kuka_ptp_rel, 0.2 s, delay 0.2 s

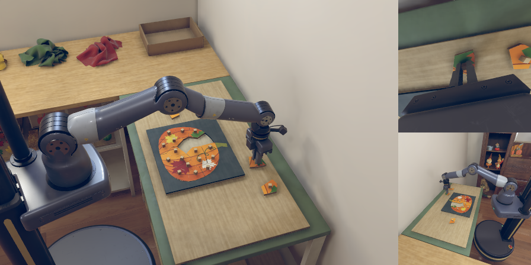R joints 19 80 28 0 72 -12, 691 -217 837, 1 0 -100, -12 -99 0, 12. Torso joints 540. Base. Camera -31 -985 1915, 38 63 -67, 85 -52 0

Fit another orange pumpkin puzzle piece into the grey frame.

PTP_REL {A1 -0.15, A2 -1.26, A3 0.08, A4 -0.01, A5 1.44, A6 -0.09}
GRIP(0.0)
